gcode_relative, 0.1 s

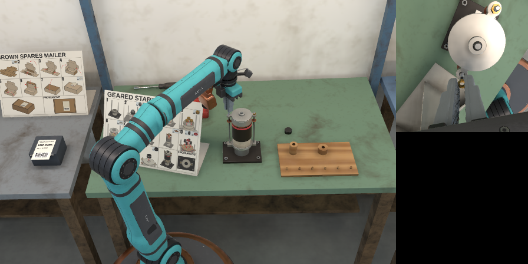R 299 -399 253, 0 0 -100, -96 -29 0, 9. Base. Camera -961 81 1391, 71 -20 -68, -33 -94 -7

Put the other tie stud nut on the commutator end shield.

G91 G1 X0.9 Y0.3 Z-2.0 A0.0 B0.0 C0.0 S0.0
